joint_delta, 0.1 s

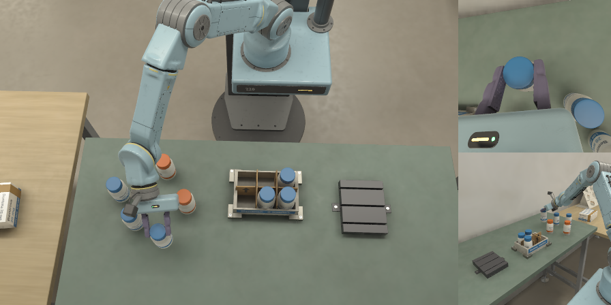R joints 42 46 15 87 78 28 56, 710 -289 140, 83 11 -54, 13 -99 -1, 39. Torso joints 510. Camera 941 -65 1194, -39 -3 -92, -4 100 -2

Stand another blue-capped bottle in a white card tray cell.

R491446496538466520531491
